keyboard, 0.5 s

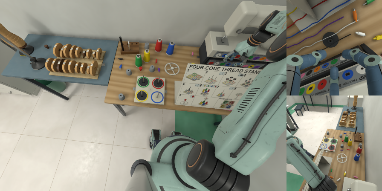R 563 571 459, -1 100 0, -44 0 90, 36, tips 0 -26 146, 23 13 147, -22 13 147. Base. Camera 740, 0 93 36, 100 0 0

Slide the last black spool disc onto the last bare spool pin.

> d17 f20 s4 e2
